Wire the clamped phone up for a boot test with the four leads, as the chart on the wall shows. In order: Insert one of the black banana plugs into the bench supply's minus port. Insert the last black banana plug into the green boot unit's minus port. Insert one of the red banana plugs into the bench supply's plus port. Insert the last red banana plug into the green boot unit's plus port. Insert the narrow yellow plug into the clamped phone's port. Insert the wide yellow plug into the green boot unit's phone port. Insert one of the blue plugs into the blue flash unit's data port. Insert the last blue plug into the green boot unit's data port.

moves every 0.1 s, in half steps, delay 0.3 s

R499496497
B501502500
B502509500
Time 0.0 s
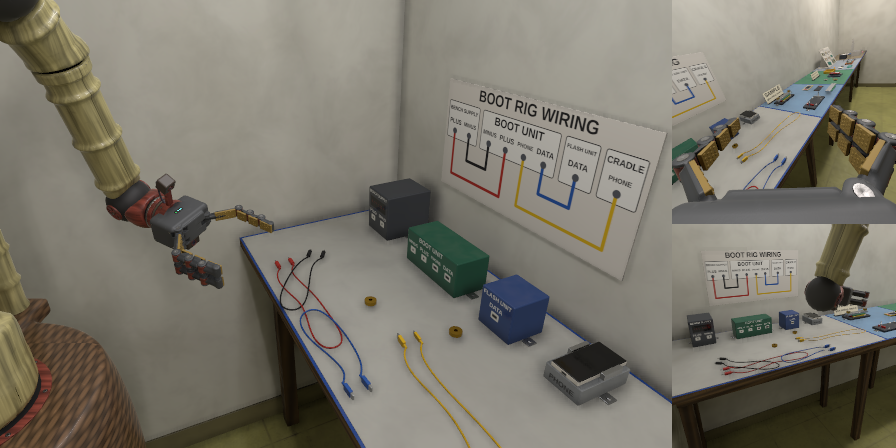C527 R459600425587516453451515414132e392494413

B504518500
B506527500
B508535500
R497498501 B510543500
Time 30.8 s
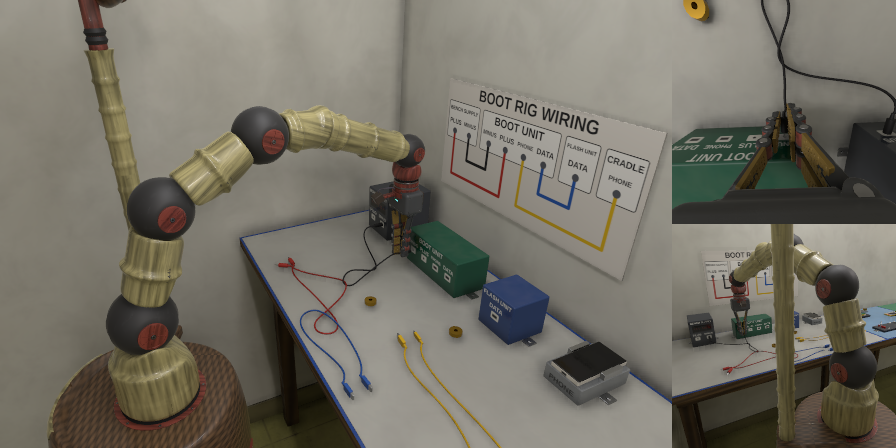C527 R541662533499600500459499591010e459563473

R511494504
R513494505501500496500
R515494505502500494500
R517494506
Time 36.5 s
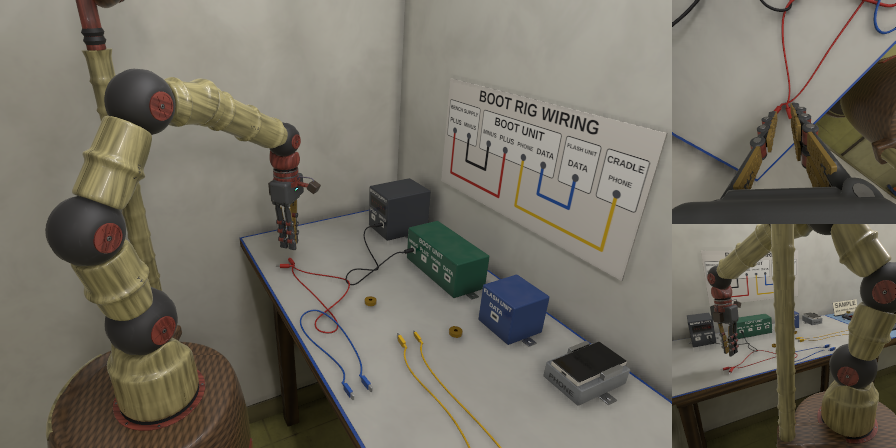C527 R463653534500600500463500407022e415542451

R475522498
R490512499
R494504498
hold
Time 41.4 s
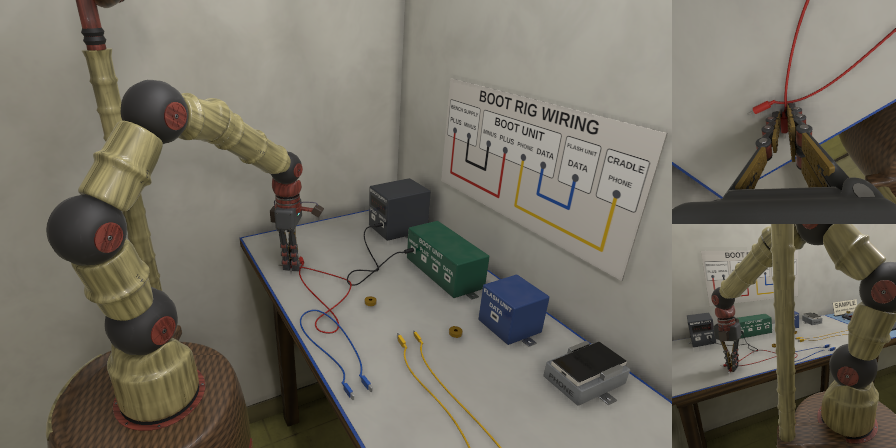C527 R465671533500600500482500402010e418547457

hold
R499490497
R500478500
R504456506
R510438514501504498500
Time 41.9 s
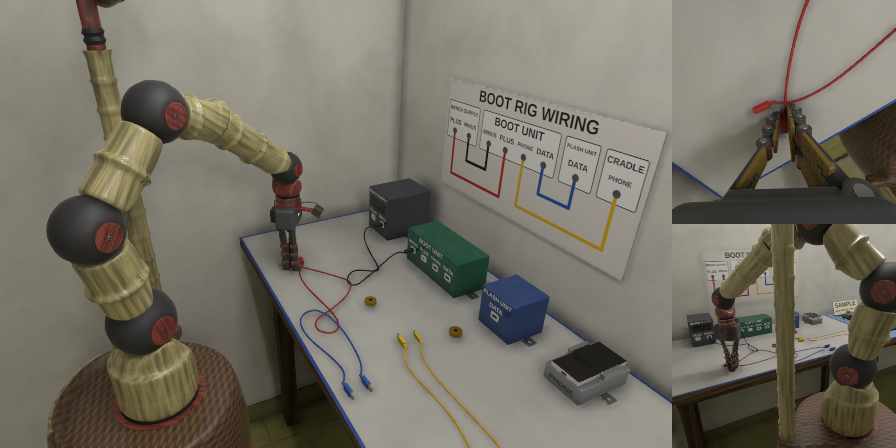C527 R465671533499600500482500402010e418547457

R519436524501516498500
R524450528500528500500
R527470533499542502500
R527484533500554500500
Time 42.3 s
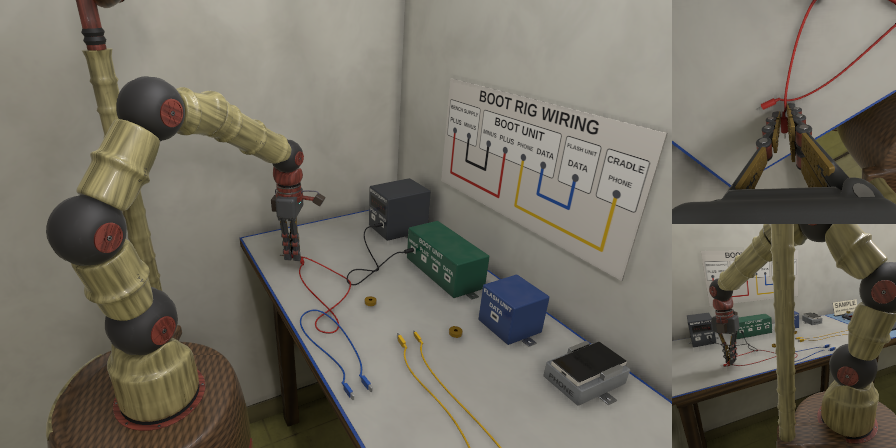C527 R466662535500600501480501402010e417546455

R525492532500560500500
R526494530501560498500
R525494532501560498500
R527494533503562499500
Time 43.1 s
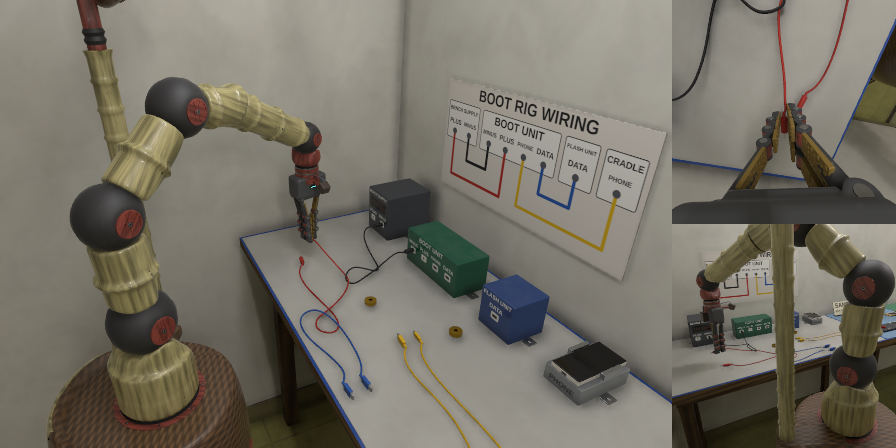C527 R478657549500600500418500443010e424548466

R527494533501560498500
R527494533501562498500
R526494535502562501500
R528494535502560501500
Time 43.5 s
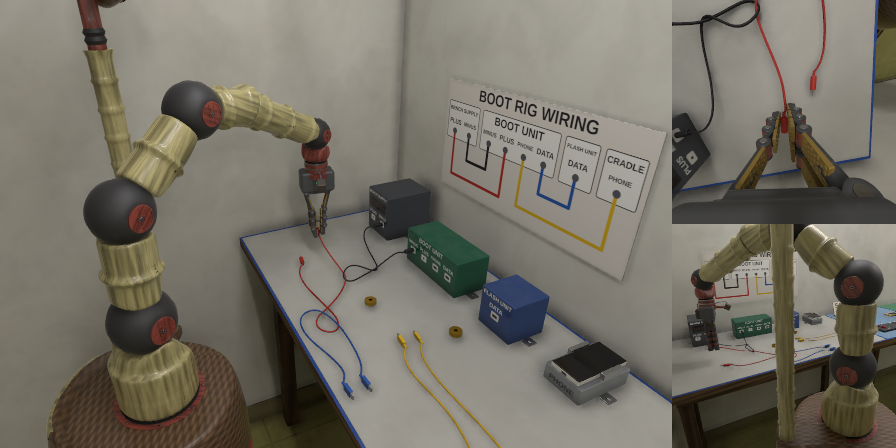C527 R484656557500600500401500488010e430551474

R528492535500560500500
R528494535500562500500
R528494535501562498500
R529494533501560498500
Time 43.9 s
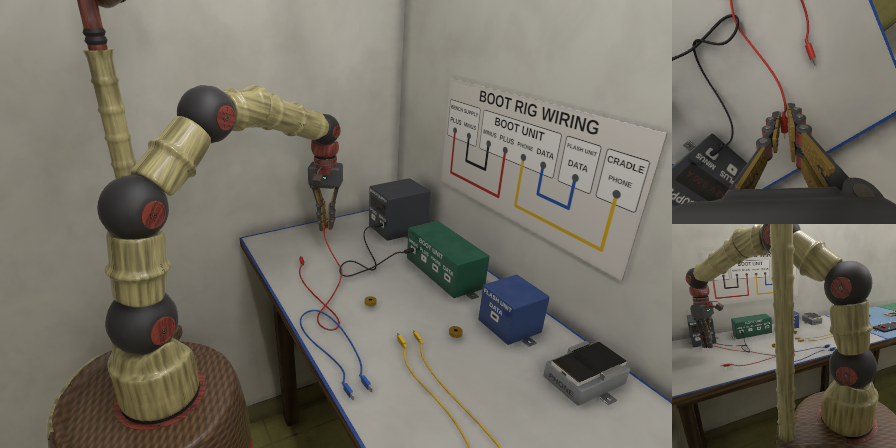C527 R490656563499600500403499525010e434554479

R528494535503560499500
R528494535503560499500
R531498534500558500500
R533502533500552500500
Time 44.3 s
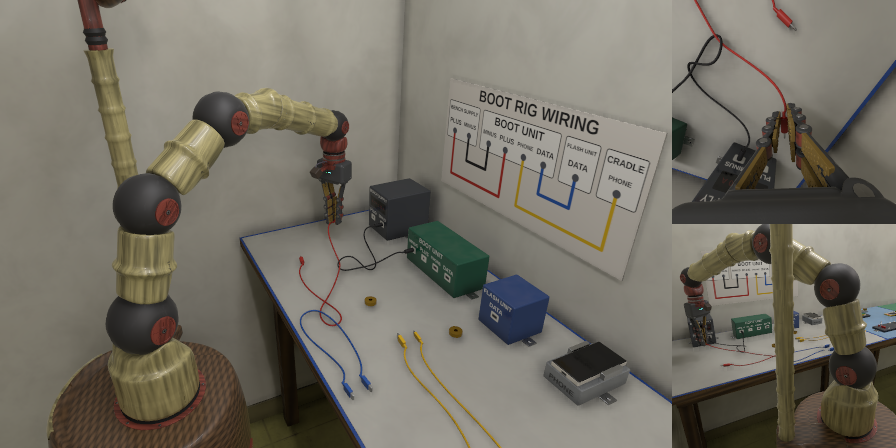C527 R497655572500600500427500568010e440560487

R540516531500538500500
R546524527503522499500
R545524522503510499500
R540516518
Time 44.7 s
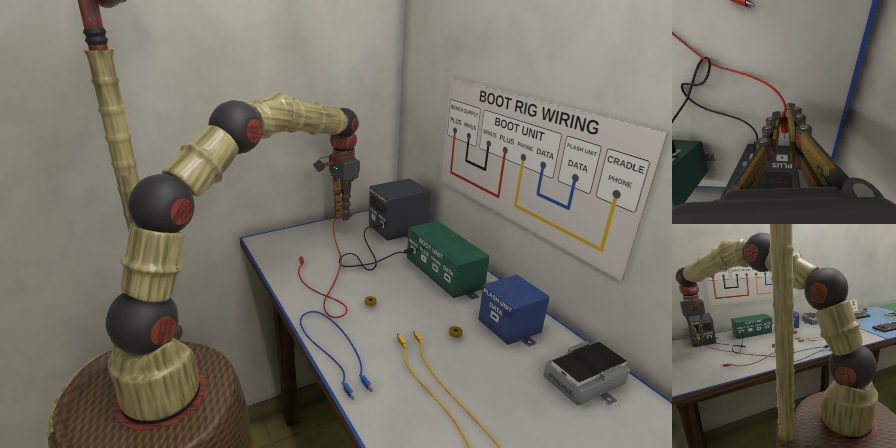C527 R504657579499600500455500589010e446566494

R528506512
R517500506
Re512526515
hold
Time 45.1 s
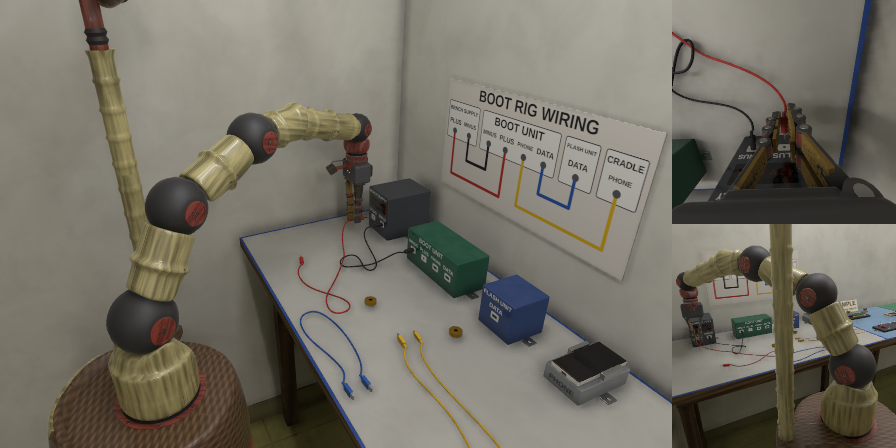C527 R513661584499600500459499591010e452573499

hold
hold
hold
hold
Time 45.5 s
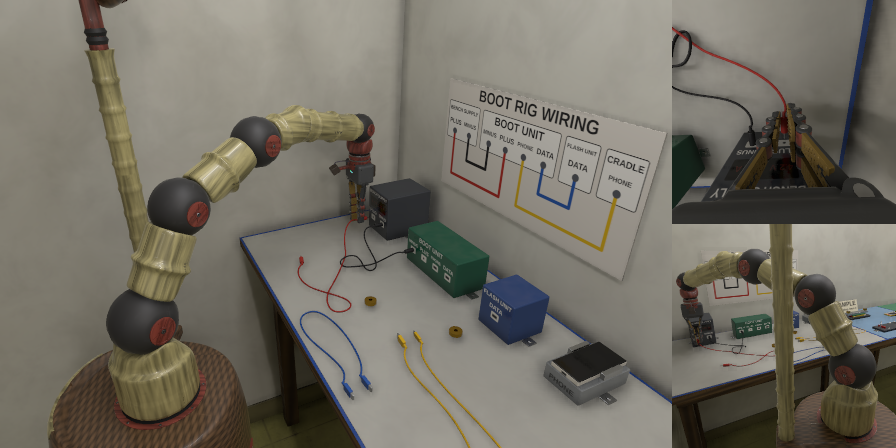C527 R514661584500600501459499591010e452574499

R499496497
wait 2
R501496498
R504496499
R508496501
R508498501
R509498503
R509496503
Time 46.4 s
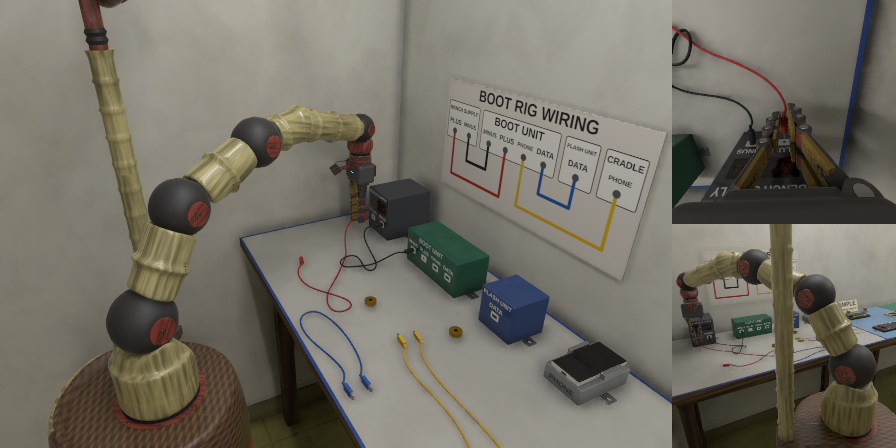C527 R515661584500600501459499591010e453575500

R508494503
R506496502
hold
hold
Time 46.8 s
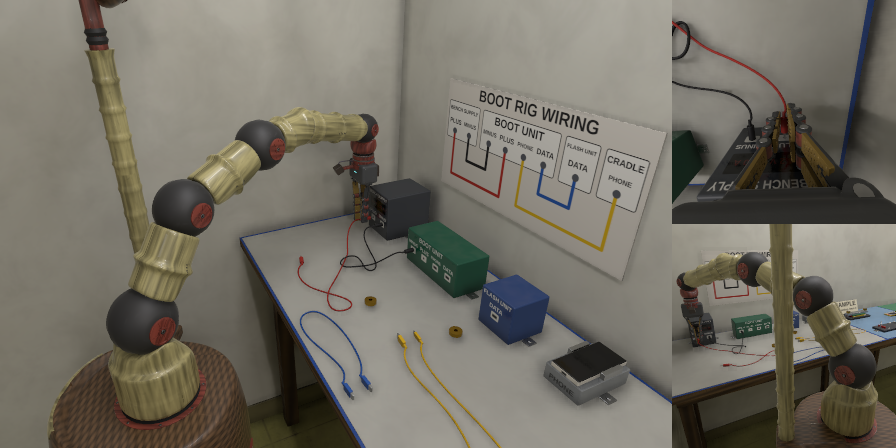C527 R517662585499600500459499591010e455577501

hold
R506496502
R511496504
R513494505501498496500
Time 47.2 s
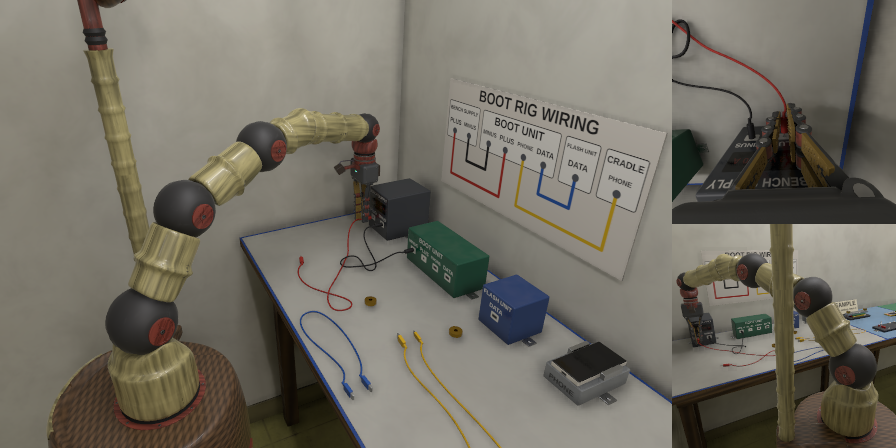C527 R517662585499600500459499591010e455578501

R515494505502498494500
R517494506
R520494509504500495500
hold
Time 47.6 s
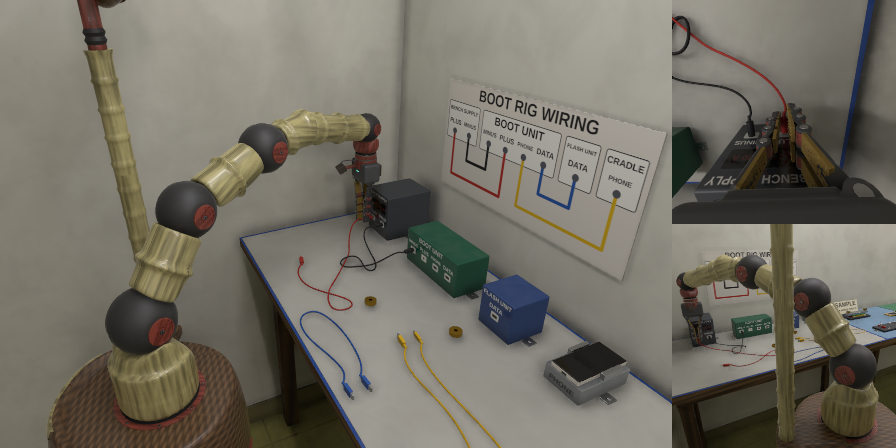C527 R518662586499600500458500591010e456579502

hold
hold
hold
R506494502503502497500
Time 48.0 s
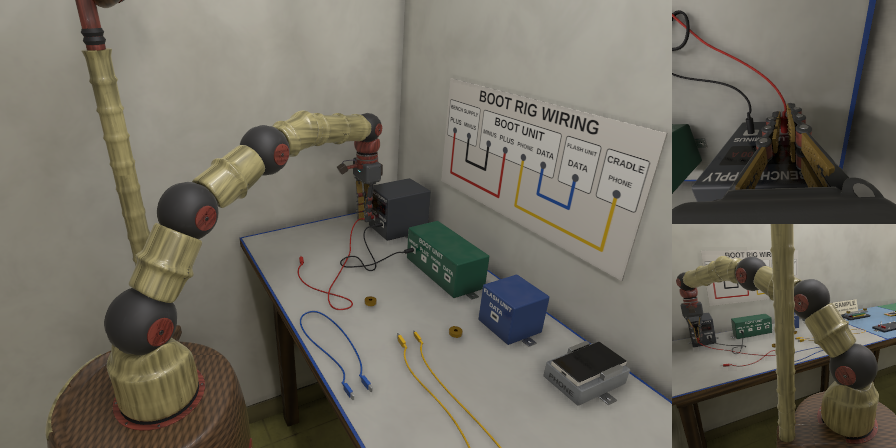C527 R519662586500600500458500591010e457580503

R498494499503502499500
R497494497
R495496496501500498500
hold
hold
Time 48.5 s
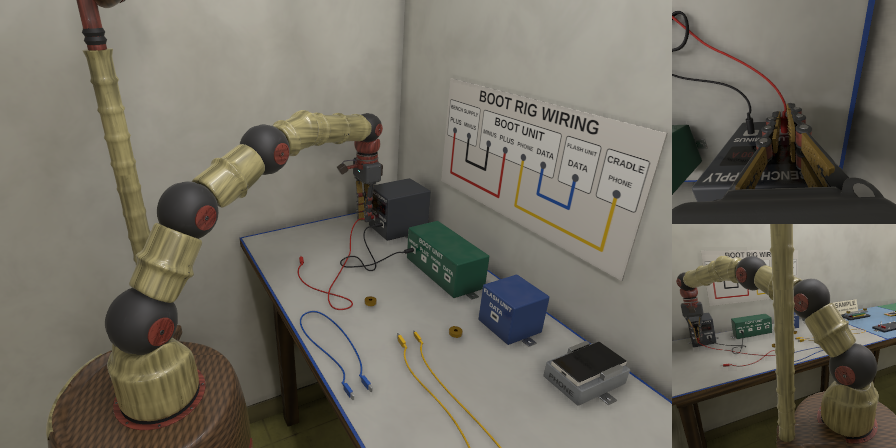C527 R519662586499600501459499591010e456579502

R497494497500500500516
R499494497
hold
hold
R498496499
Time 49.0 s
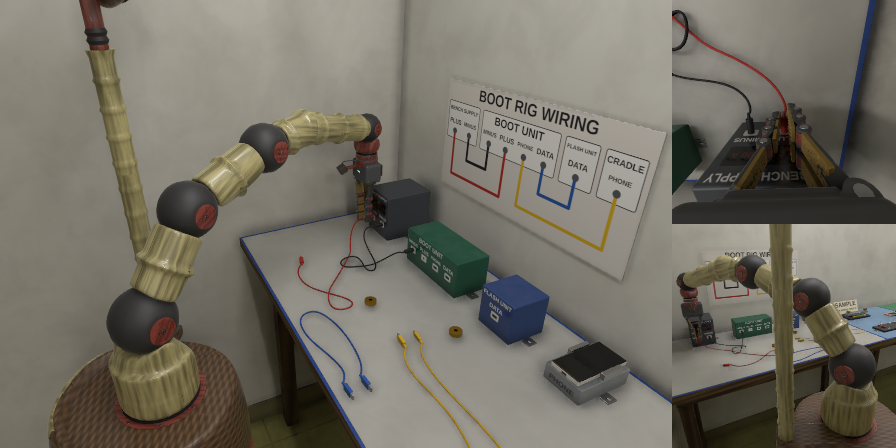C527 R519662586500600500459500591010e456579502

hold
hold
hold
hold
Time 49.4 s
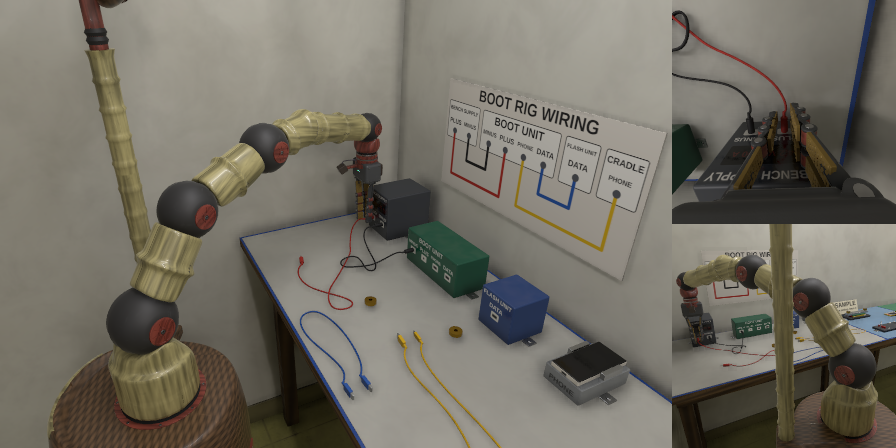C527 R519662586500600500459500591026e456579502

R495486496
R490476492500500500496
R479460486500496500500
R465454479500490500500
R451458470500478500500
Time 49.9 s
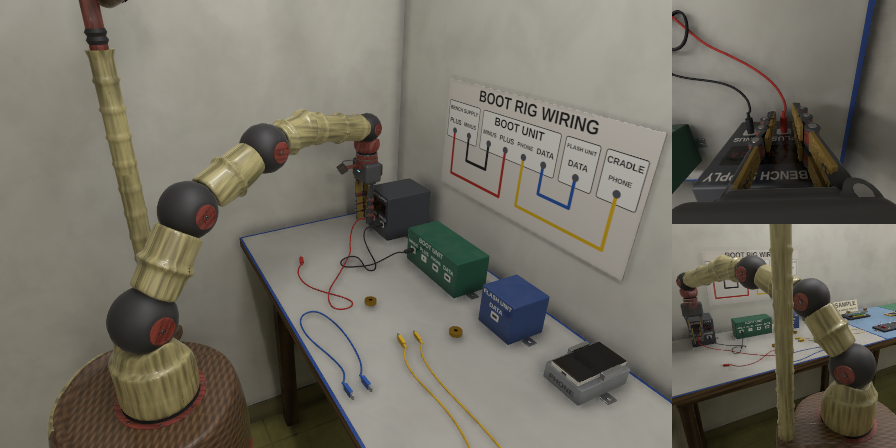C527 R519661586500600500459500591026e456579502

R442472459500466500500
R439486451500454500500
R439494451500448500500
R439498451499444502500
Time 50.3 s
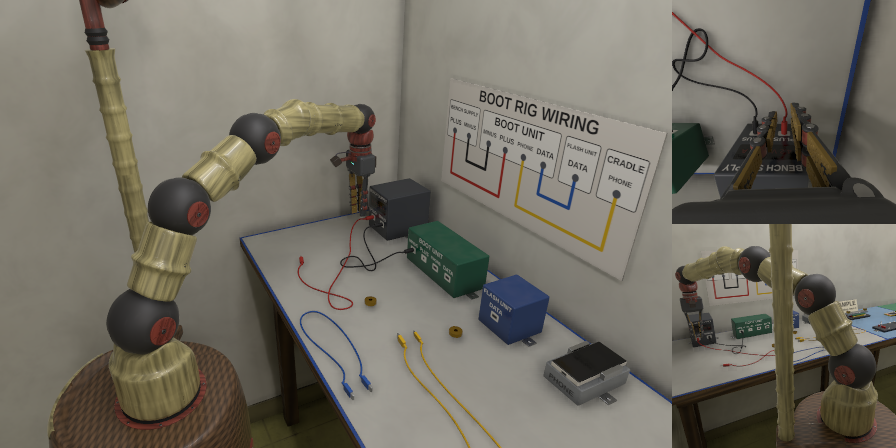C527 R512653582500600501449500586022e448568495

R439498451499444502500
R439498449500444500500
R437498449498444499500
R437498449498444499500
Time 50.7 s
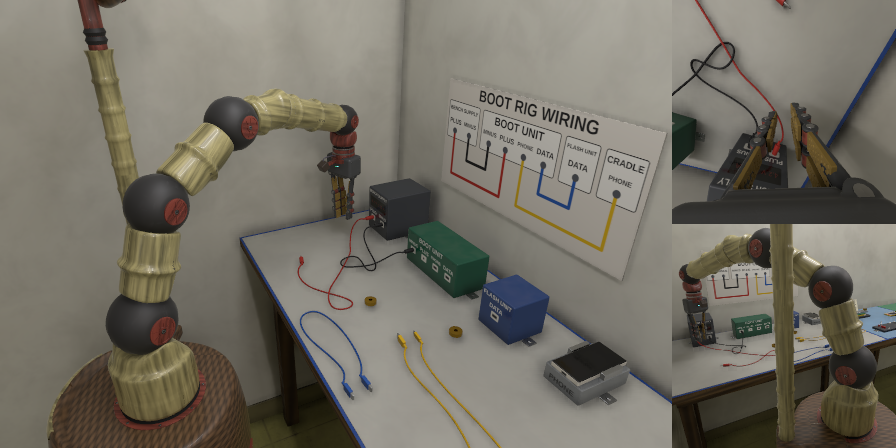C527 R501653573500600501424499565022e442560488

R437498450497444501500
R437498450499444502500
R439498451499446502500
R441502452500450500500
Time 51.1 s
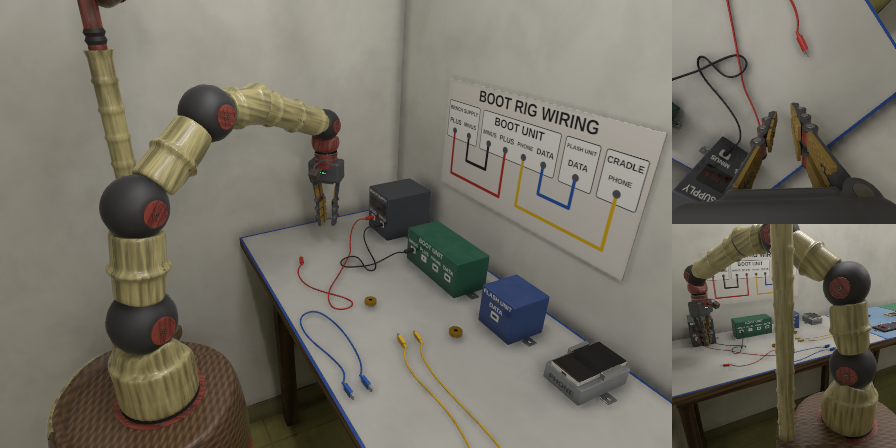C527 R487653562500600501403500526022e431551476

R444508455500456500500
R454518463500468500500
R465524473497482501500
R480524485497492501500
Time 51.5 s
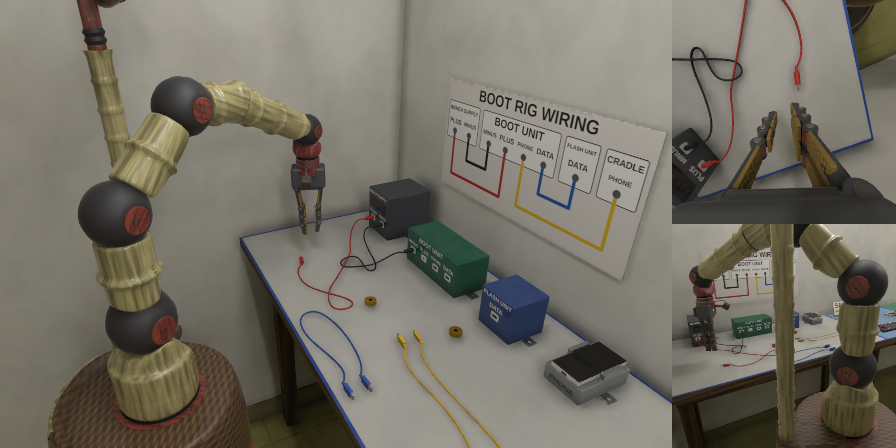C527 R476654553500600501400500493022e425548468

R492514493
R497504497
R497498497
hold
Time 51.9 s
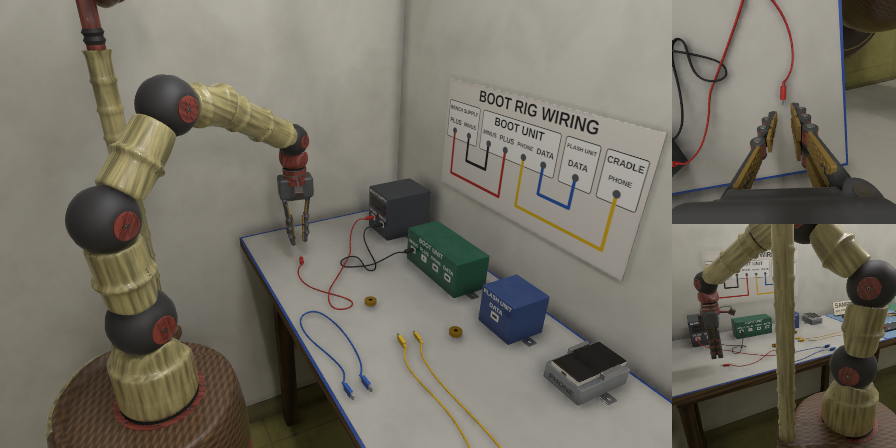C527 R469659548500600500403500476022e421547464

hold
R500502489500504500500
R503510478500506500500
R506520464500510500500
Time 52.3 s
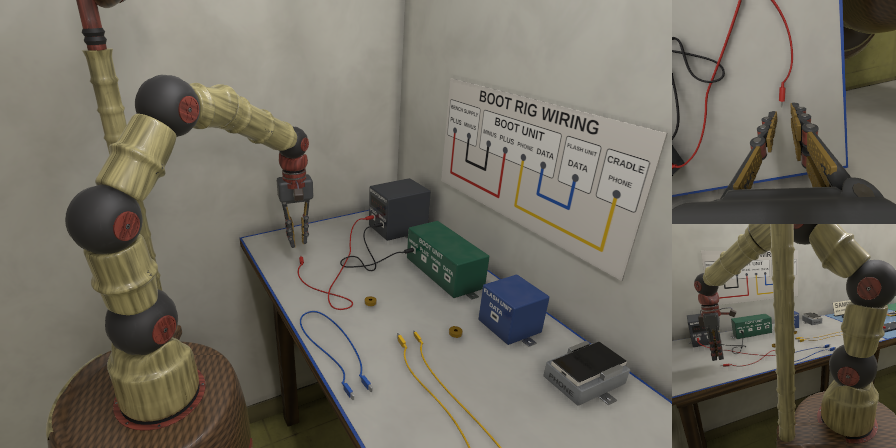C527 R469659548500600500403500477022e421547464

R507524456500512500500
R506530460500512500500
R504530472
R501530485500504500500
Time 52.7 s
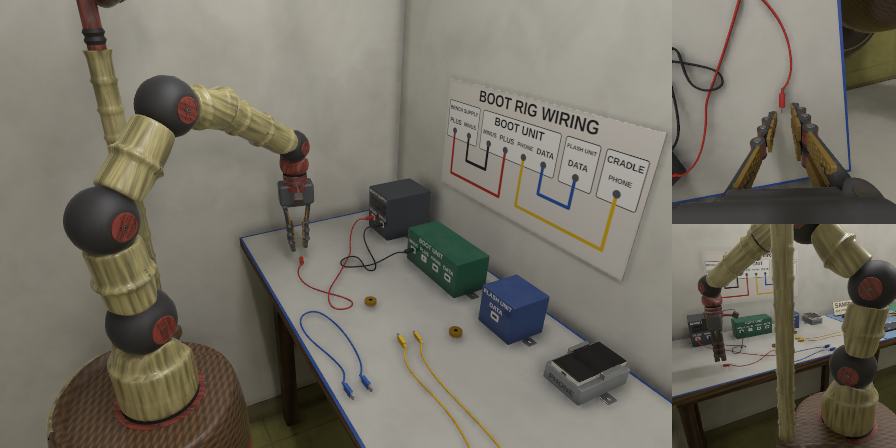C527 R469662544500600500402500480022e421547462

R500526494
R499516497
R496508499
R496502499
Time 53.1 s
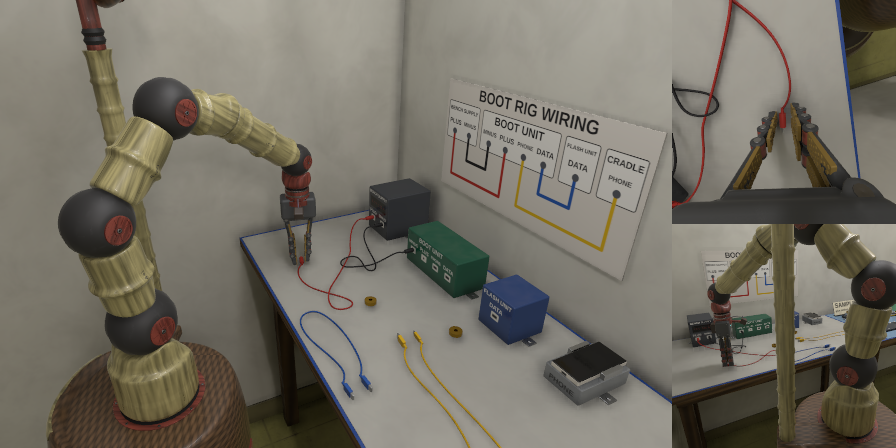C527 R471669538499600500401499487022e422548461

hold
Re499516497
R498502499500500500490
R498502499500500500490
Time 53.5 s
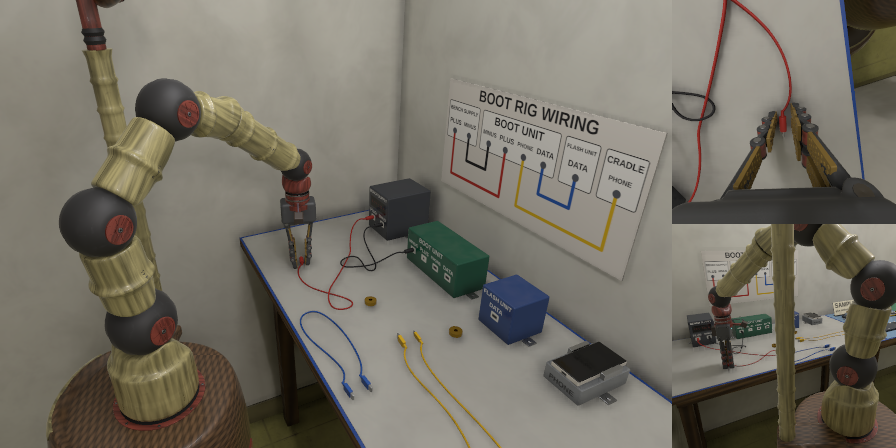C527 R471671538500600500401500487022e422548462

R498502499500500500490e500510500
Re502508501
R497502497500500500481
hold
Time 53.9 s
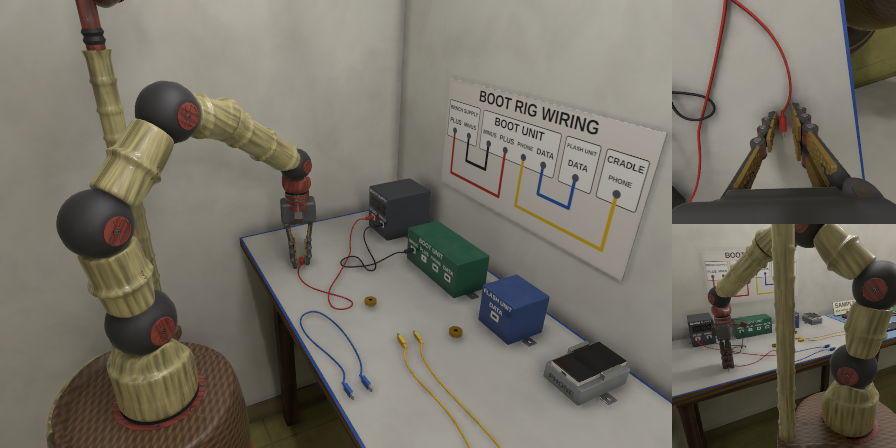C527 R471671538500600500401500487021e422549462

hold
hold
hold
hold
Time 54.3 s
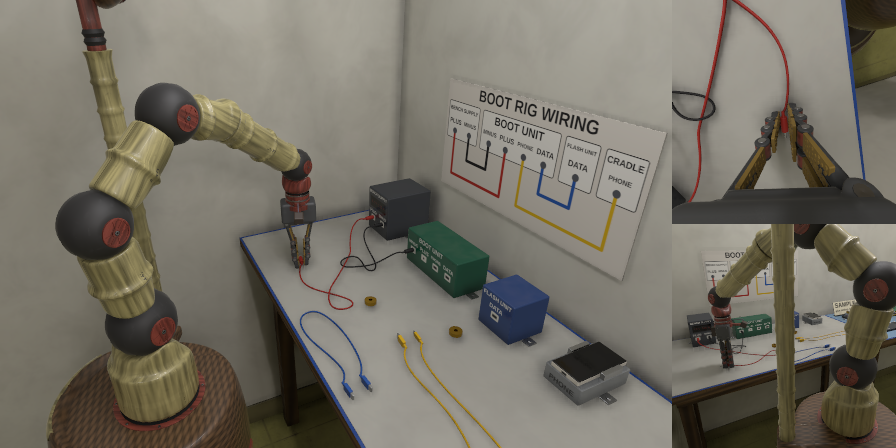C527 R471671538500600500401500487013e422550461

hold
hold
hold
hold
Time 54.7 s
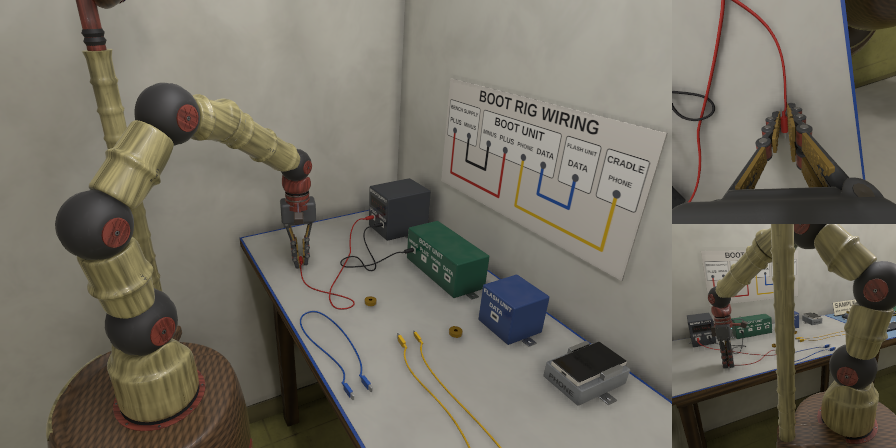C527 R471671538500600500401500487011e422550461

R499492497
R501480498
R509456499
R520438498500502500500
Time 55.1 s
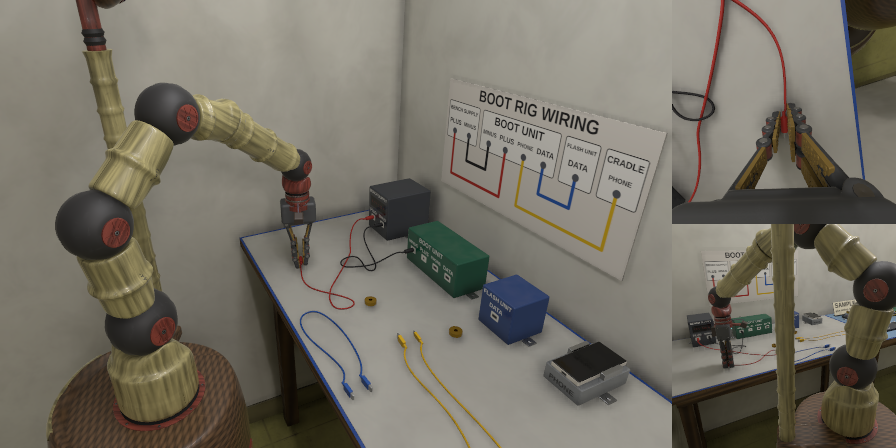C527 R471671538500600500401500487010e421550461

R546436497500510500500
R571448497500520500500
R597468494500534500500
R615482491500544500500
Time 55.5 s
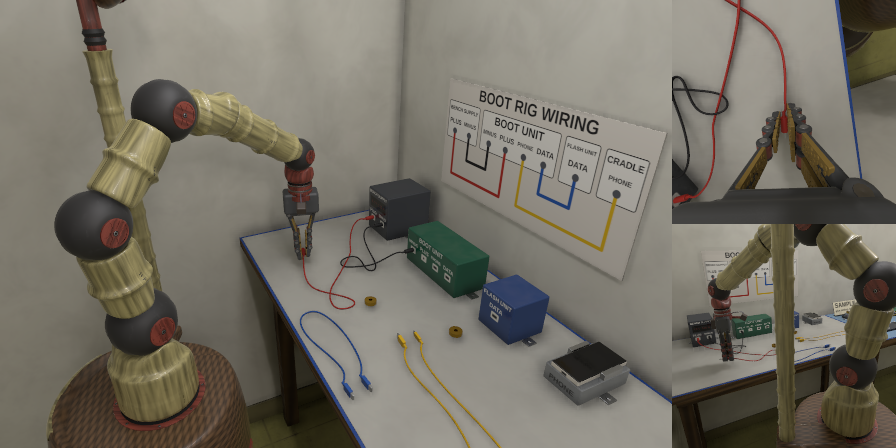C527 R475661538500600501401500489010e422547459

R620492485501552498500
R617492479499554497500
R607492474499556497500
R598492468499558497500
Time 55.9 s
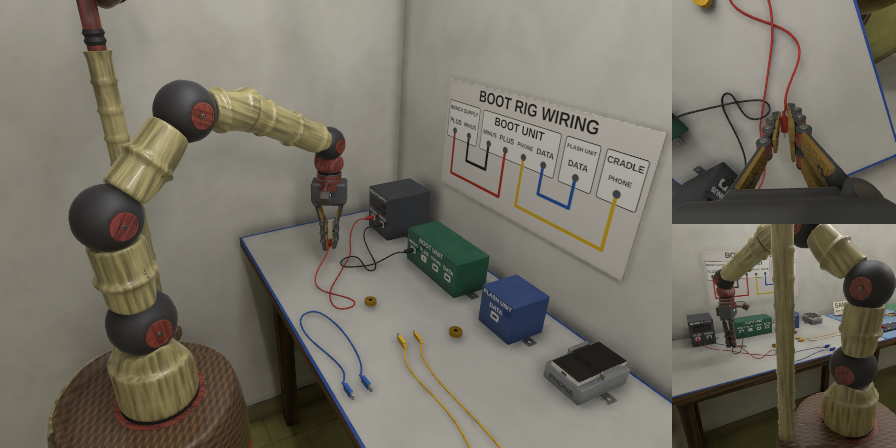C527 R498657537498600501402498518010e432550464

R583492461501558498500
R573492455501558498500
R558492448499558497500
R549494445499556497500
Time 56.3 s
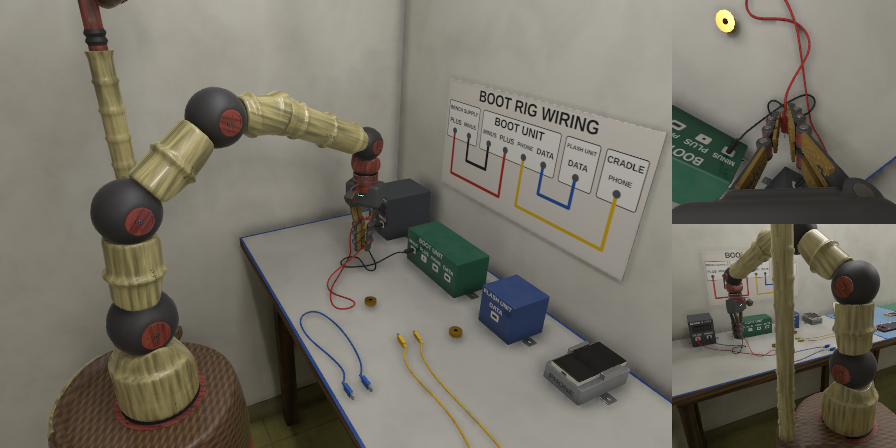C527 R517657532499600500414499551010e441552466

R539496448499552497500
R535502455501546498500
R536514475500532500500
R542524494500516500500
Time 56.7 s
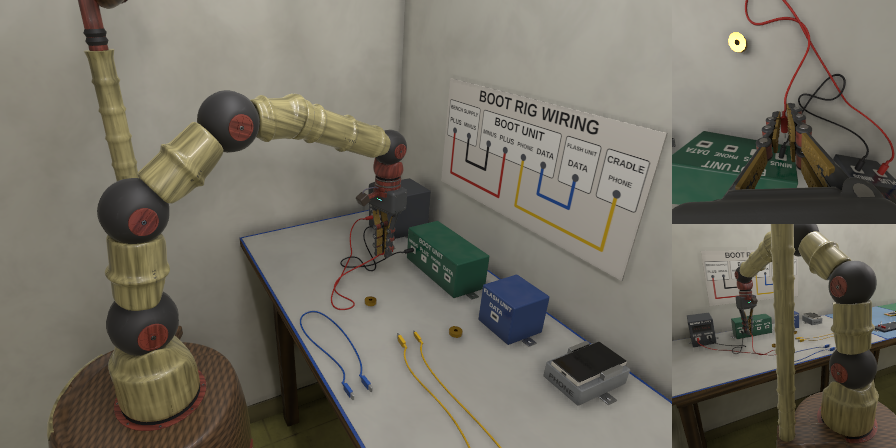C527 R529656521499600501441499581010e447554464

R543526511498506499500
R540518514
R528506512
R515498505
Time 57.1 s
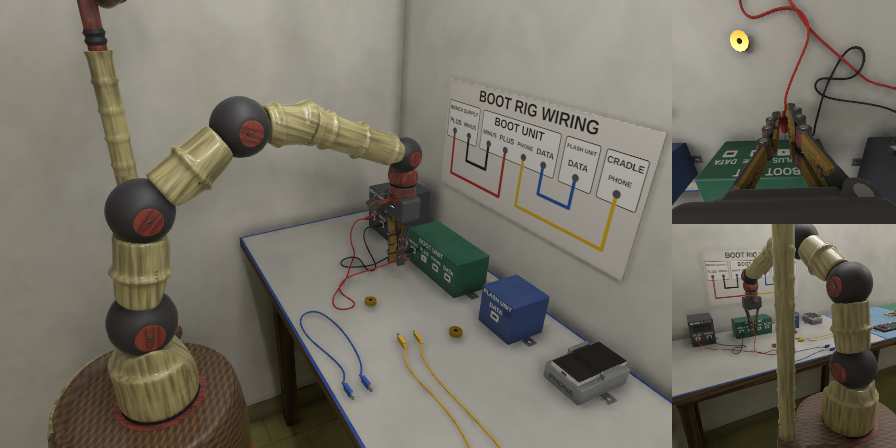C527 R538661518499600500459499591010e454558464

R504494501
hold
R498496499
hold
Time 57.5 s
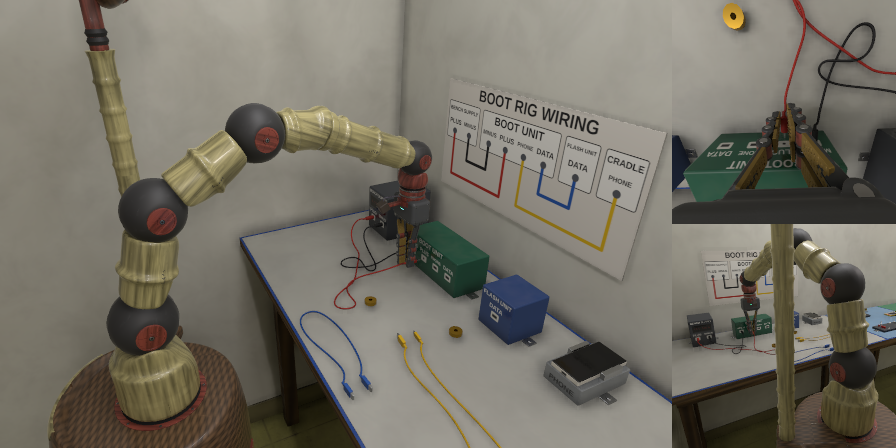C527 R543662520500600500459500591010e458560466

hold
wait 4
R503496499
R504496499
R508496501
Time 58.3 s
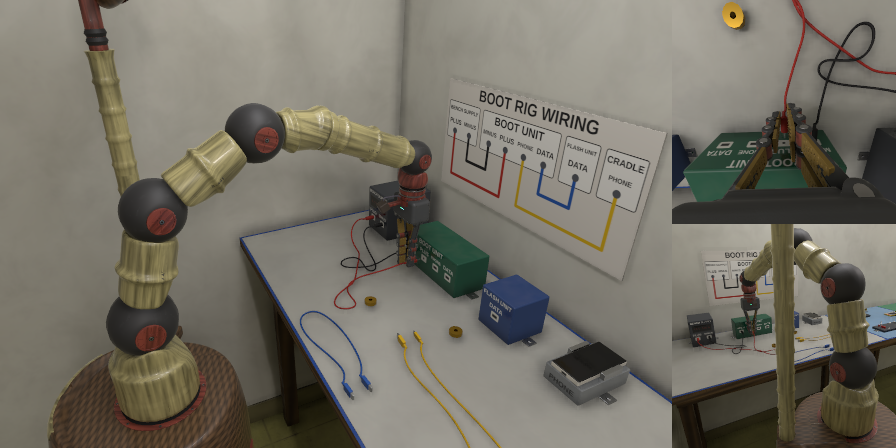C527 R543662520500600500459500591010e458560466

R510496501
R510496501
R509496503
R508496503
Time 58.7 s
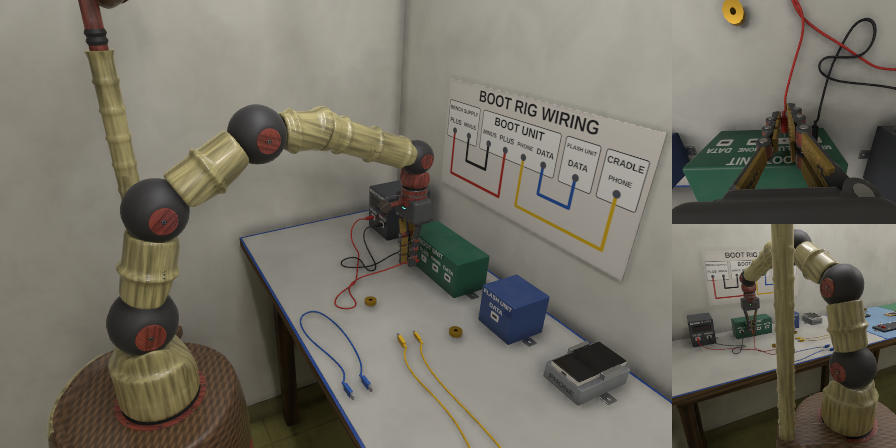C527 R544662520500600500459500591010e459561467

R506496502
hold
hold
R508496503
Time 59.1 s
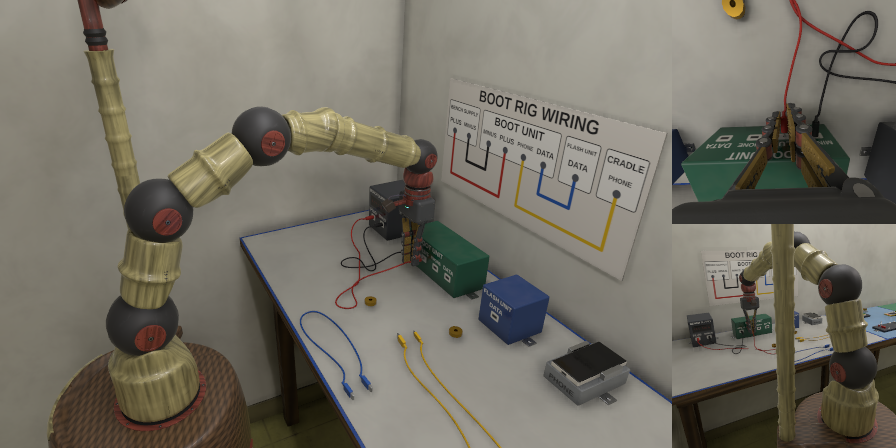C527 R546662521499600500459500591010e461562468

R511496504
R514496507503500497500
R514496507504500495500
R518494508
R520494509502500494500
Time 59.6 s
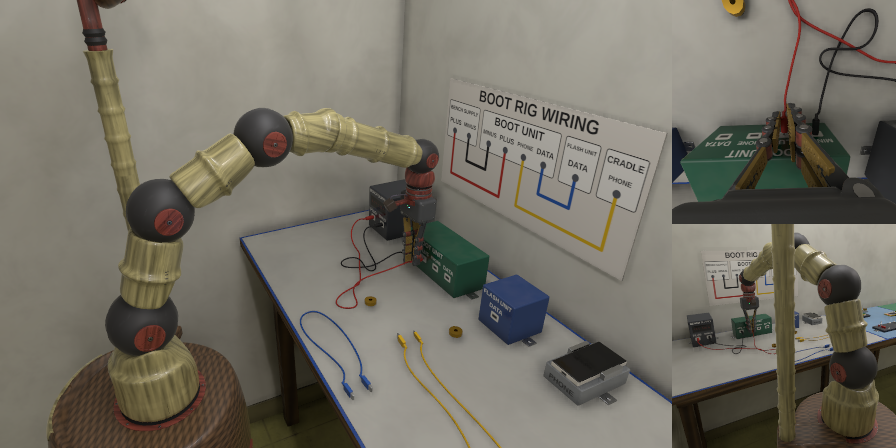C527 R547662521499600500459500591010e462563468

R518494508
hold
hold
hold
